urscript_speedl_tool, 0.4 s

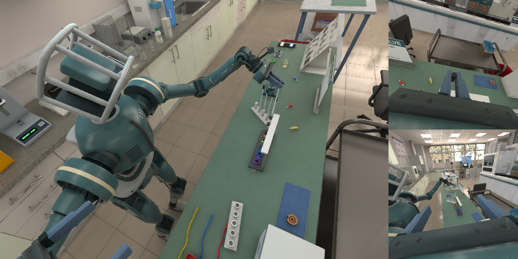R -190 321 78, 62 10 78, 78 -15 -60, 110. L 318 548 698, 75 52 -41, -48 0 -88, 10. Base. Camera 924, -9 75 65, 99 12 0

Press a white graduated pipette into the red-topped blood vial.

speedl(in_tool([0.000, 0.000, 0.000, 0.00, 0.00, 0.00]), a=5) # right
rq_move(0) # right
speedl(in_tool([-0.063, 0.002, 0.036, 0.00, 0.01, 0.00]), a=5) # left
rq_move(255) # left
set_base([0.000, 0.000, 0.000])
